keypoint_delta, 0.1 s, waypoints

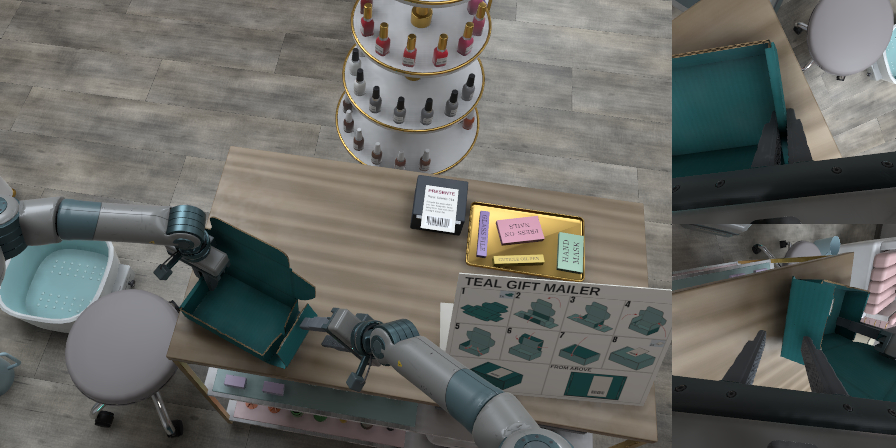R -55 1258 409, -56 77 32, -67 -64 38, 54. L -306 1322 549, -2 100 -3, -87 0 49, 9. Base. Camera 1339, -1 88 47, 100 1 0

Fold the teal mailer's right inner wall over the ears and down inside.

R447500537509506493500504497 L499502500508500497493500505 B500500500
